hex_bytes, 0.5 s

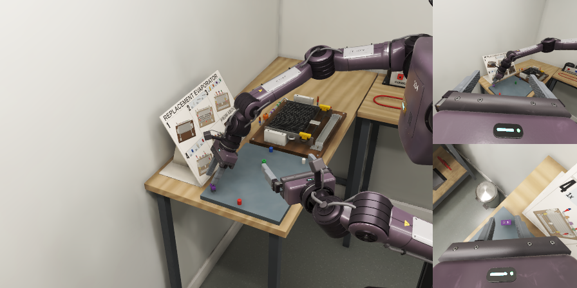R -59 962 1226, -46 87 -16, -34 0 94, 44. L 143 642 855, -29 7 95, 96 2 29, 110. Base. Camera 1045, -3 56 83, 100 5 0

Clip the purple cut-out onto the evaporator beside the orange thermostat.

7DA814825800800800998800800800800800800000800800800
